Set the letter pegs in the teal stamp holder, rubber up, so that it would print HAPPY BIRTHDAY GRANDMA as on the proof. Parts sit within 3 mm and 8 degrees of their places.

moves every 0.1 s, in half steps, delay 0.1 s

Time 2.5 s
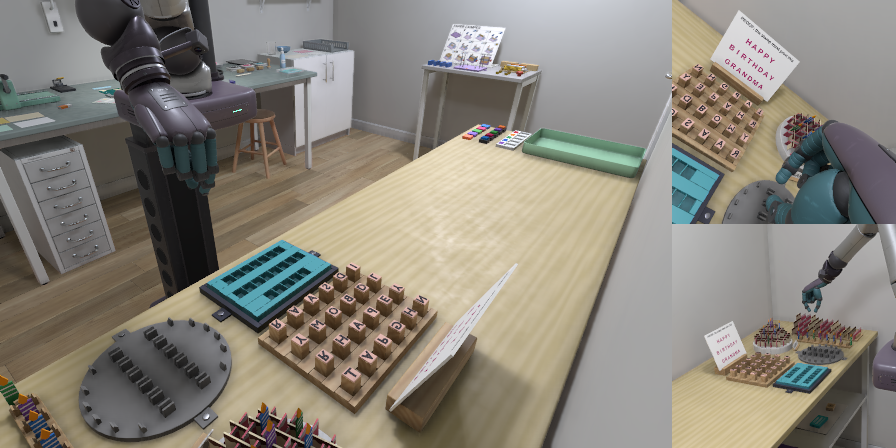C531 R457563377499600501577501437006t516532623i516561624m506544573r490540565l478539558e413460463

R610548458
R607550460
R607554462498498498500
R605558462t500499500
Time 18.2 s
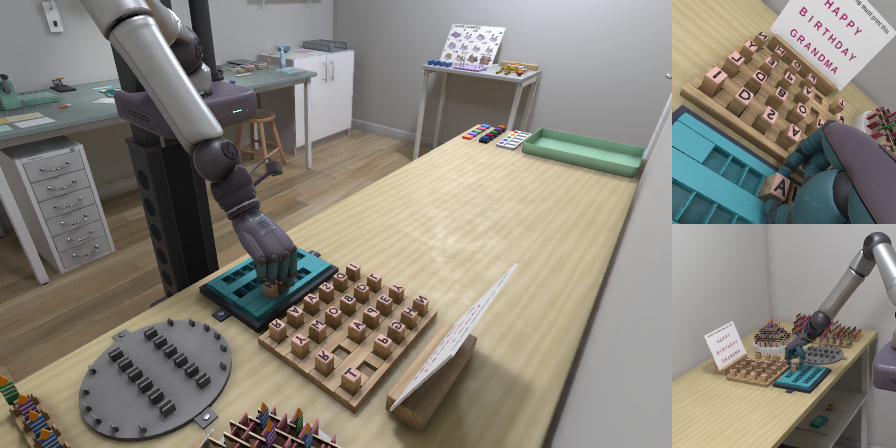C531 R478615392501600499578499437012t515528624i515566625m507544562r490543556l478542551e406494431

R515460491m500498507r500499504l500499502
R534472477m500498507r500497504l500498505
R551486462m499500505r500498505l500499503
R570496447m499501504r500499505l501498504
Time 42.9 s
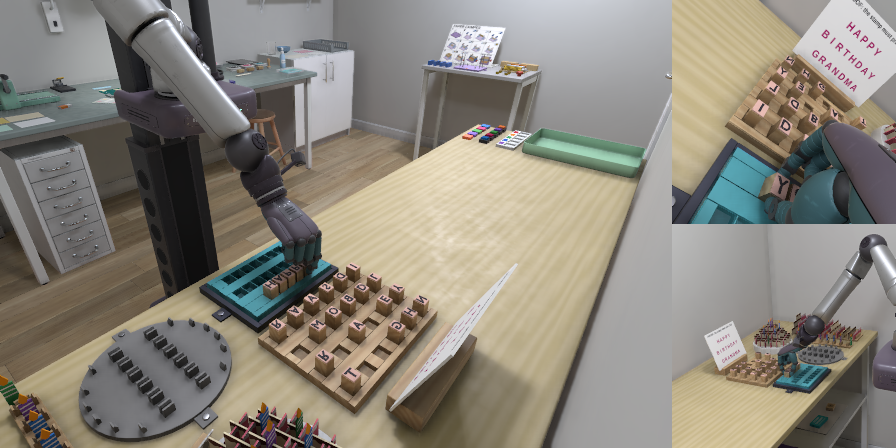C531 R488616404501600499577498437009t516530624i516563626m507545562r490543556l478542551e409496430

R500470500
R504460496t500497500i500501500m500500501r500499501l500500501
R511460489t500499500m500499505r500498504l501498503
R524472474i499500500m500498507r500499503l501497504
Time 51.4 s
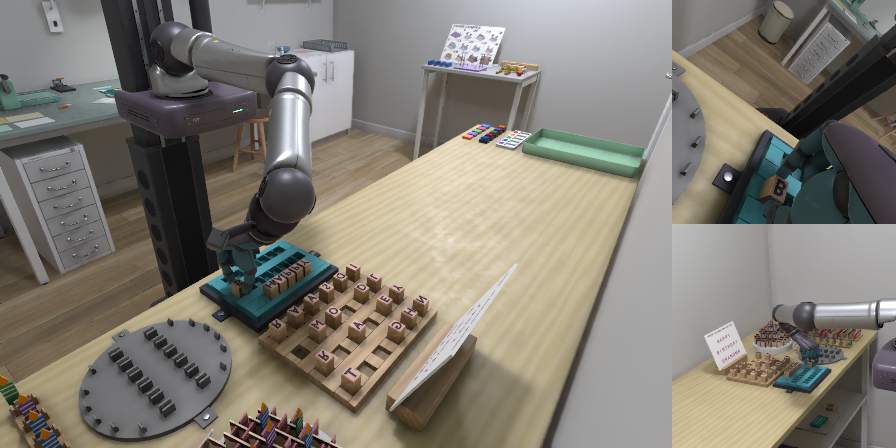C531 R460613389498600500423499563015t516526624i516567625m507544565r490542558l478541552e478542460

R504454502500488500500m499499507r501497504l501498504
R512468505500476500500m499500505r500499505l501499504
R519482508500462500500m500500502l501499504
R529494510500446500500m500500502r500501503
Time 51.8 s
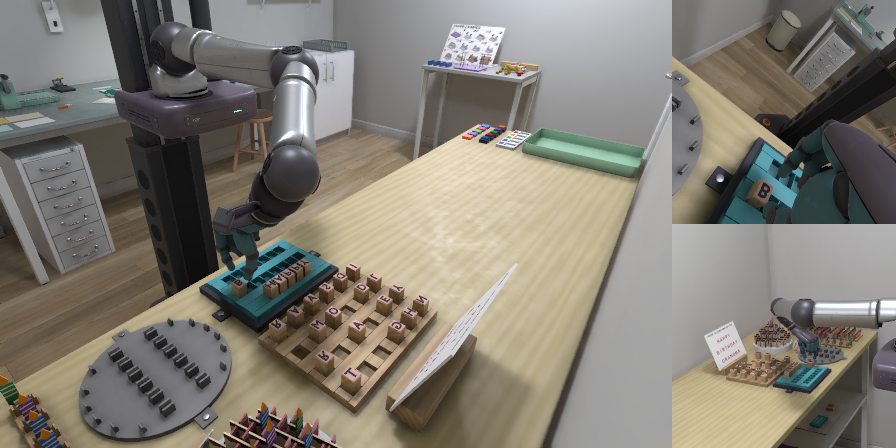C531 R462607390499600500417499556015t516526624i515568625m506543572r490540563l479539557e480539462

R537500513500432500500r500500502
R545500516500418500500r500500501l500500501e541508593
R551500518500408500500m500501501e540508605
R553498518500402500500e535504613
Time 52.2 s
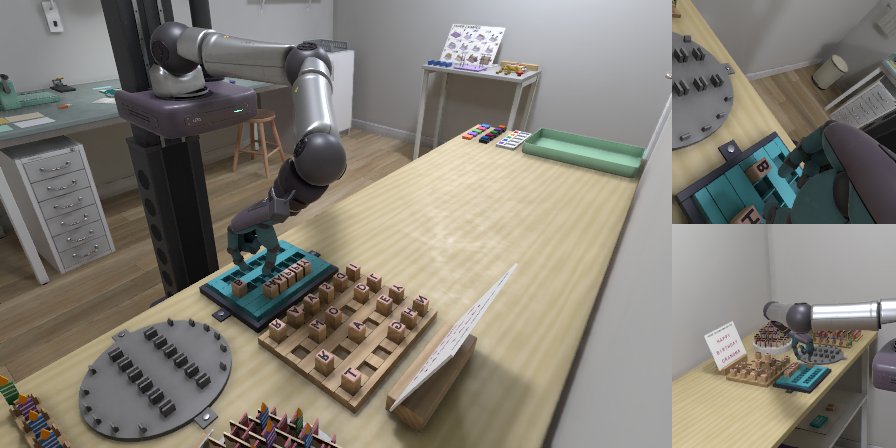C531 R470607392499600500400499510015t516526624i515568625m506543574r490540566l479539559e488539479

R553498518500400500500e528498610
R553498516500400500500
R553498516500400500500
R555500516500402500500
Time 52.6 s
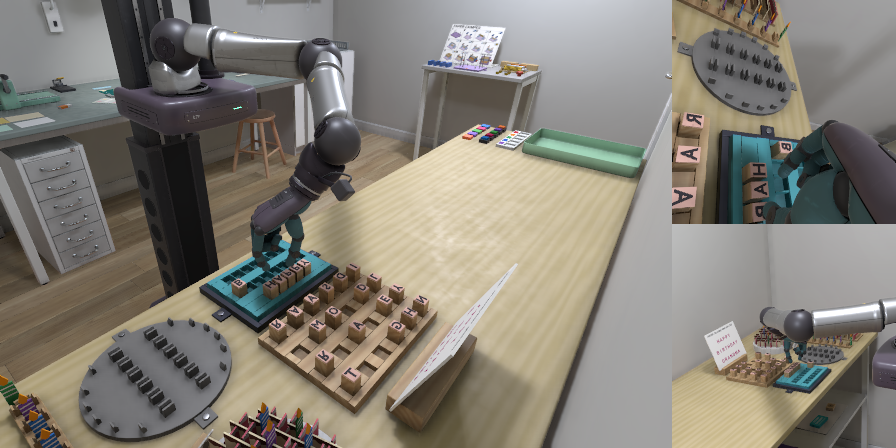C531 R480607395500600500413500451015t516526624i515568625m506544574r490540566l479539560e493537497

R555498518500402500500
R553498518500400500500e500438554
R553498516500400498500e494416530
R551500516500400498500
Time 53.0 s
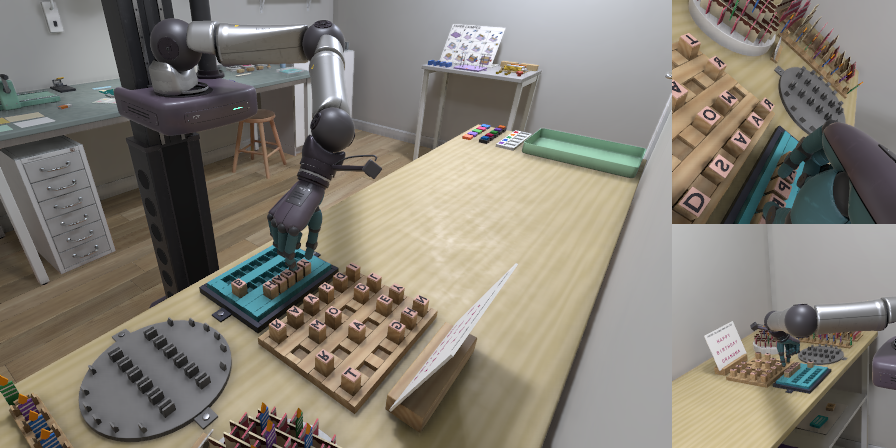C531 R490608398500600501456501410015t516526624i515568625m506544574r490540566l479539560e493527508

R551498514498402500500
R545498514498412500500
R539498513498422500500
R535498511500432500500
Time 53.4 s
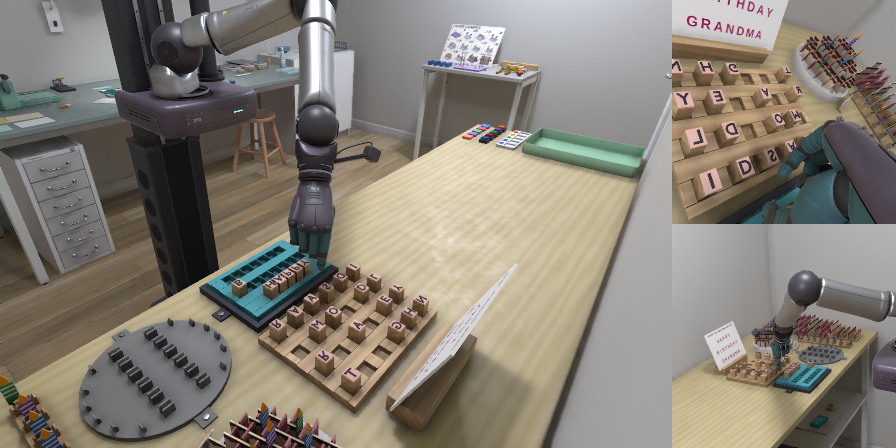C531 R499608401500600501509501400015t516526624i515568625m506544574r490540566l479539560e485501496

R531498508500438500500
R531494508500442500500
R531492508500446498500
R533492509500444498500
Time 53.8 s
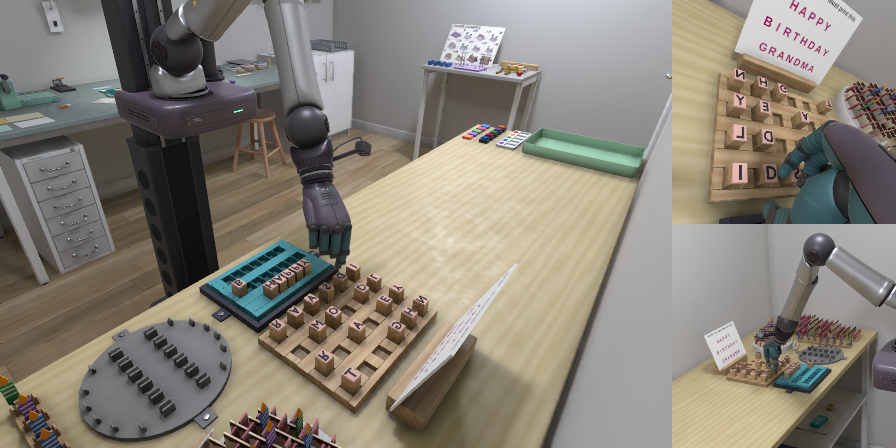C531 R503608402499600501540501408015t516526624i515568625m506544574r490540566l479539560e470486476

R535496511500440498500
R533502511500440498500
R527512510500450498500
R519524508502462498500
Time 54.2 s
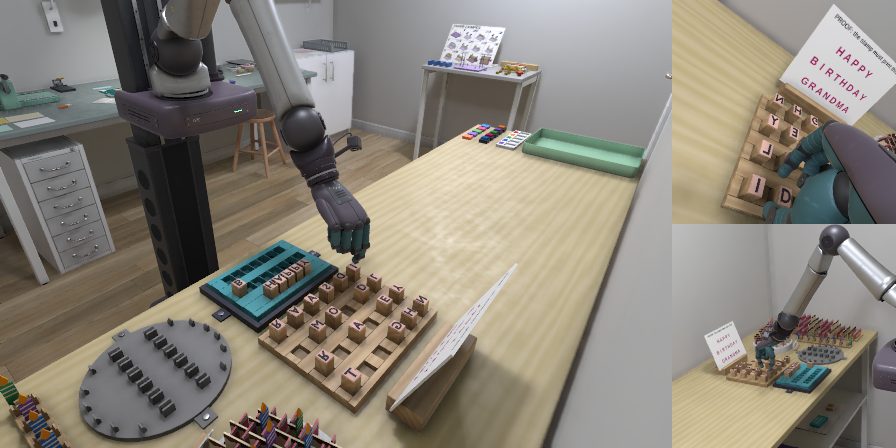C531 R510607403499600499571500430015t516526624i515568625m506544574r490540566l479539560e449483453

R511538507502478498500
R504544504502488498500
R500542502
R498530502
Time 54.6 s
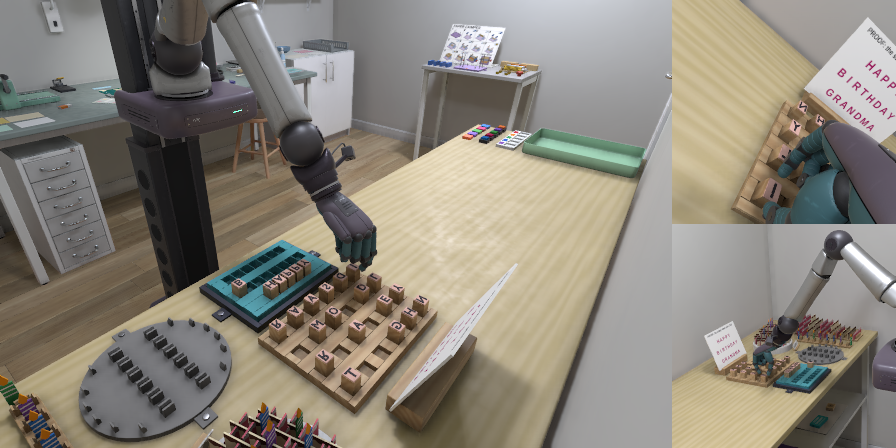C531 R512613404500600500578500438015t516526624i515568625m506544574r490540566l479539560e446488446

R498516502
hold
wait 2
Rt500504500i500496500
hold
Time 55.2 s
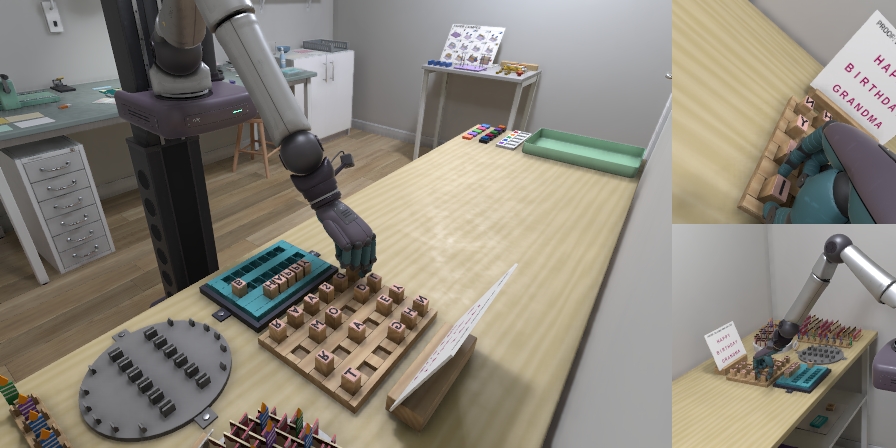C531 R512616404500600500578500438015t516526624i515568625m506544574r490540566l479539560e445492443

Ri500496500
Rt499503500i500496500
Rt499503500i500496500
Rt500503499i500496499
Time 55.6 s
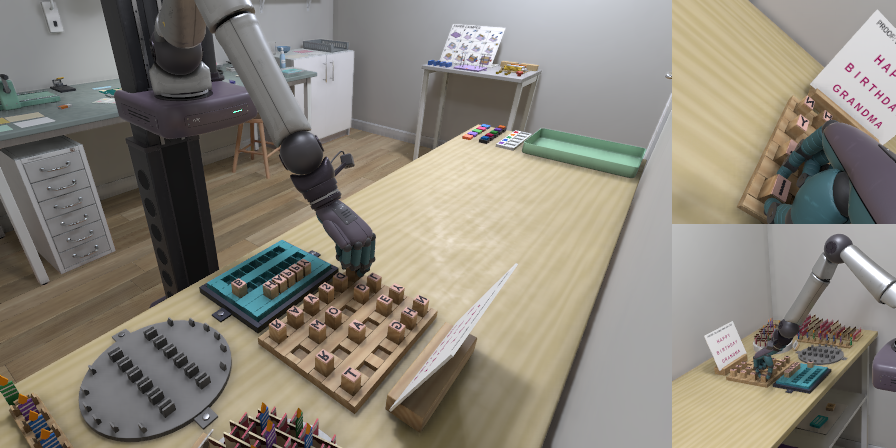C531 R512616404500600501578500438009t515529624i515564626m506544574r490540566l479539560e445492443

R498500500t502519494i503481493m500500498r500500498l500501498
Rt504533485i506469484m500500497r500500497l501500497
R498494500t505538481i507464480m500500497r500500497l501501497
R498482502t505538481i507464480m500500497r500500497l501501497
